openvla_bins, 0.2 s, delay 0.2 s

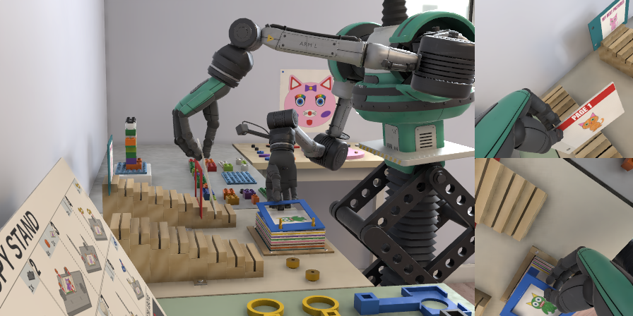R 92 99 1304, 0 56 -83, -7 83 56, 4, tips 16 38 125, 21 58 125, 4 56 125, -12 54 122, -28 54 109. L -65 -12 1010, 12 96 25, 99 -12 -1, 0, tips 15 -40 124, 21 -53 126, 5 -53 124, -12 -51 121, -27 -50 109. Base. Camera 391, 1 -98 -17

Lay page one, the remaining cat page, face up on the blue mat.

124 117 135 121 124 138 40 128 127 128 128 128 128 128 130 128 128 131 128 128 131 128 148 121 155 133 133 100 1 128 128 128 128 128 128 128 128 128 128 128 128 128 128 128 128 128 128
